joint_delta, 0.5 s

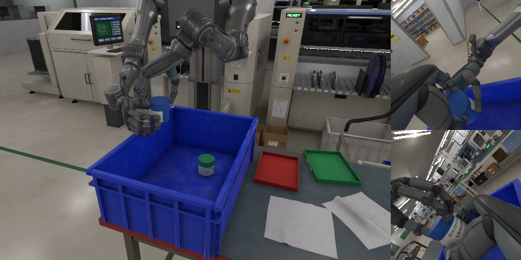R joints 56 -5 25 101 -43 -14, 824 163 1075, -13 99 -6, 99 13 -5, 54, tips 17 20 148, 25 92 149, 4 92 149, -15 85 145, -33 87 130. L joints 62 17 52 52 -93 -52, 821 165 1127, -3 -3 -100, -37 93 -2, 57, tips 18 -21 148, 25 -95 149, 5 -96 149, -15 -90 144, -33 -92 130. Torso joints 882. Camera 1494 543 1402, -83 -32 -45, -36 93 0

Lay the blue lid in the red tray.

R498500504497500503485t505539489i499475495m501484496r500500500l500500500 L431473681331530828485t503462489i499527495m500515497r500502500l500503500
